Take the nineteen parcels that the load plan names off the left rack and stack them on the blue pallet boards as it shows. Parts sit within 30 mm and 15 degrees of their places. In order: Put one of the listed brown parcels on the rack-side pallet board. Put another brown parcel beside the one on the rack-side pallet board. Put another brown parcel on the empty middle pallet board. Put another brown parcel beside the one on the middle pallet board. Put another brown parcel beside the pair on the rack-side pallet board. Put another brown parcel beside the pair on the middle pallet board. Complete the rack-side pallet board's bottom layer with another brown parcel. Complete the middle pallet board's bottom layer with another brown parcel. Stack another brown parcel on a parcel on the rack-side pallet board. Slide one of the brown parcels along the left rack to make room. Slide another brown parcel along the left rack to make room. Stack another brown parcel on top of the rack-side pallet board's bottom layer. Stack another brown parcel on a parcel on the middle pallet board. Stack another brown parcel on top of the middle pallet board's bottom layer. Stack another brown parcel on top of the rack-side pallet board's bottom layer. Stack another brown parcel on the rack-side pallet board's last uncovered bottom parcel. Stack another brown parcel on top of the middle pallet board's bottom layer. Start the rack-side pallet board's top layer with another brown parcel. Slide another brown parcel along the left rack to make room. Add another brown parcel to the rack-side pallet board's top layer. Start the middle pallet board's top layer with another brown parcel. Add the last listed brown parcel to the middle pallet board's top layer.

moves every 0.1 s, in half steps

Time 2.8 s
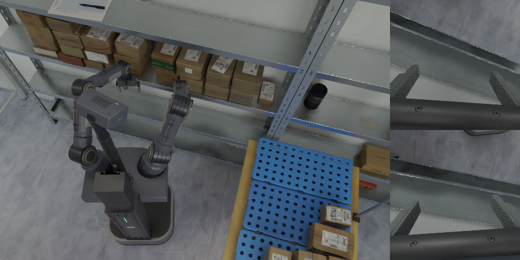C561 R490905507500600500400500498110e491799444 L407905539500600500400500498110e371816477

R498498499 L498498499
B498500495
B493501481
B486503462
B480504446
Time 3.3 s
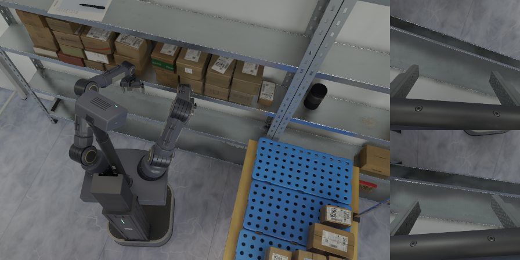C561 R496905498500600500400500505110e492799438 L416905536500600500400500505110e374816476

B476505437
B476505435
L498500499 B478505441
R497500501 B483503452
B489502470
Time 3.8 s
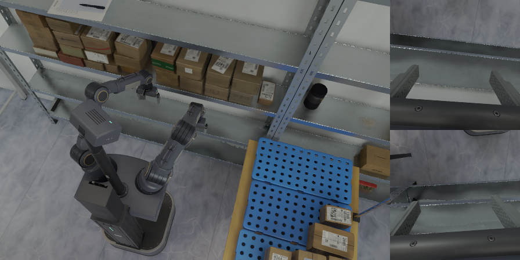C561 R511905468500600500403500525110e495799410 L441905522500600500403500525110e388816472

B497501488
B501500494
B503500490
B503500481
B504500474
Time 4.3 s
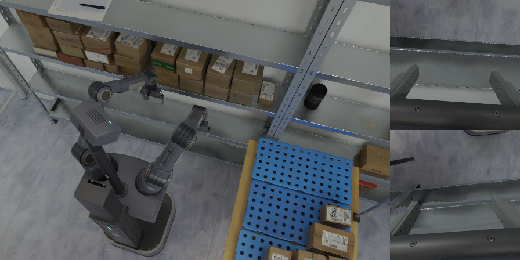C561 R515905465500600500404500530110e496799405 L447905521500600500405500530110e392816473

B505499467
B506499461
B507499454
B508500448
B509500443
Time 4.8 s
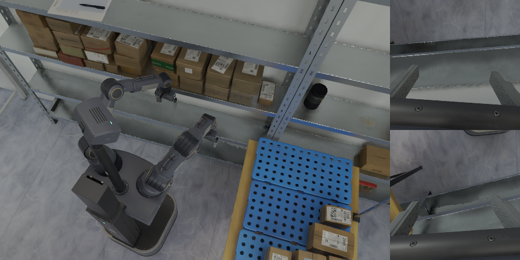C561 R527905450500600500410500544110e499799395 L469905517500600500410500544110e406816477

B509499437
B511498430
B511498426
B512499425
B512499419
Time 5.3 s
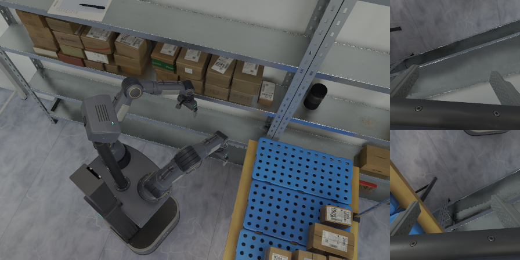C561 R541905423500600500425500566110e500799378 L502905503500600500425500566110e430816480

B513499417
B513498414
B513498414
B514498411
B514499409
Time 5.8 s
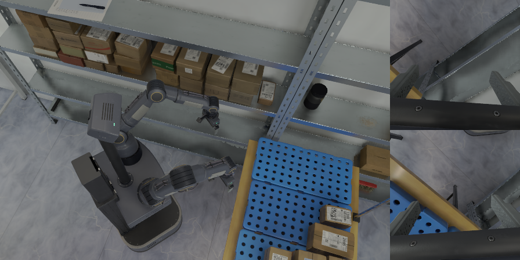C561 R548905391500600500446500584110e496799357 L532905478500600500446500584110e460816476

B514499410
B514498411
B514498413
B513498413
B513498415
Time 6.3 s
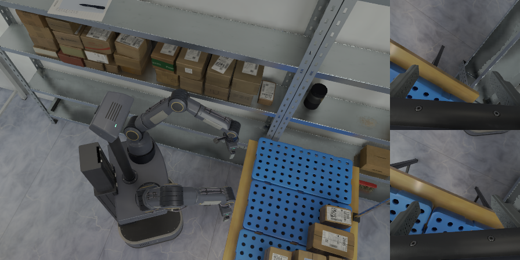C561 R545905351500600500478500598110e485799338 L560905438500600500478500598110e489816462

B512499420
B512499423
B511499426
B511499430
B510499434
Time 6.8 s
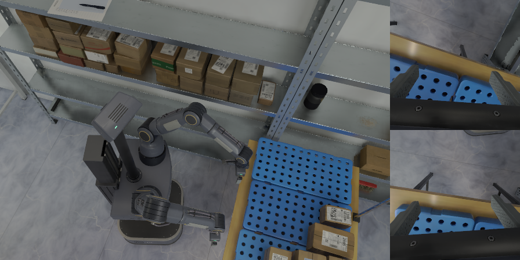C561 R532905322500600500504500600110e471799326 L570905402500600500504500600110e508816444

B510499439
B509499446
B507499453
B506499459
B505500465
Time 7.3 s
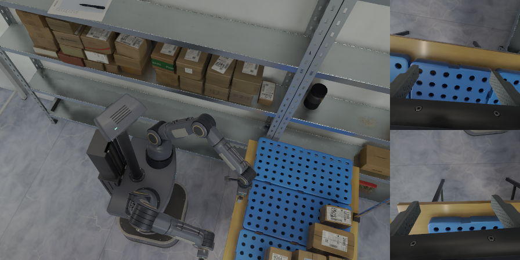C561 R521905306500600500521500598110e460799319 L571905379500600500521500598110e518816428

B505500472
B503500478
B502500486
hold
hold
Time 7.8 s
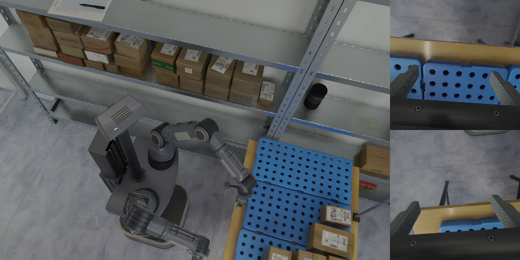C561 R516905300500600500527500596110e455799317 L571905369500600500527500596110e521816422

hold
hold
R499498502
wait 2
R499496502 L499496502
R499484502e503486499 L499484502e501486498
R499466502e503468499 L499468502e501470498
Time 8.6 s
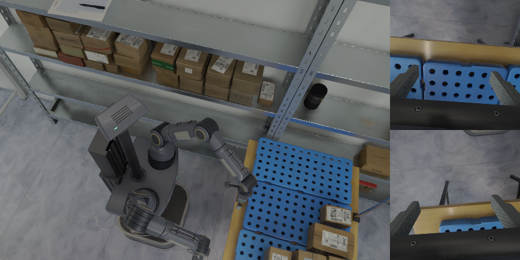C561 R516903300500600500527500596110e455798317 L571903369500600500527500596110e521815422

R498456503e503456499 L499456502e503458499
R498462503e506462499 L498462503e503464499
R499476502e506476499 L498476503e501476498
Le501494498
hold
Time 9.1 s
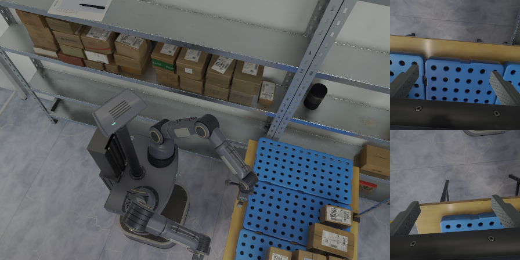C561 R516897300500600500527500596110e456791317 L571897370500600500527500596110e521807422

hold
L499496502
hold
hold
L498498496497502498500
L496494488492504497500
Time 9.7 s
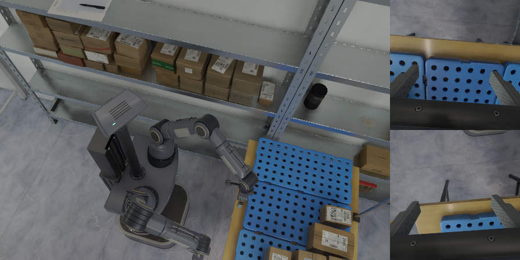C561 R516897300500600500527500596110e456791317 L571897369500600499528500596110e521807423

L495490479486508495500e492490504
L493488471478512493500e487484508
L492482463474514489500e482480512
L492476456470516484500e480478515
L492468451466516482500e476474517
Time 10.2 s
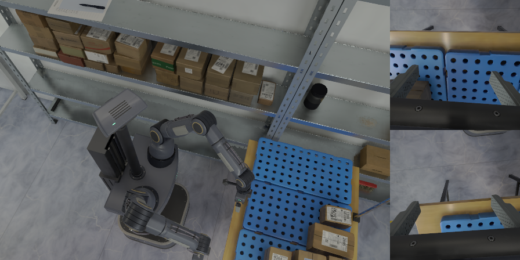C561 R516897300500600500527500596110e456791317 L569893361507598480538515591110e517803425

L493460449463516477500e472472520
L495450451460514473500e469470525
L497440454459512467500e466470528
L500432464460508463500e464470531
L505424475462504460500e462470534
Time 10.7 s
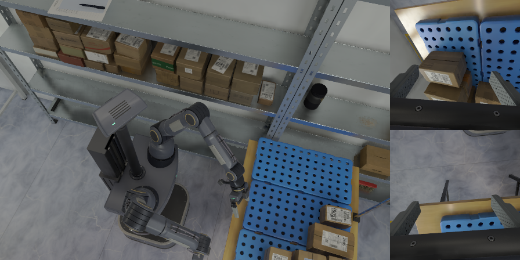C561 R516897300500600500527500596110e456791317 L569880348526581447555532577110e509795432

L510422492466498457500e461472536
L513416506468492454500e460474538
L515418525472486452500e460476541
L517420543477482453500e463480540
L519424561483476454500e463482540
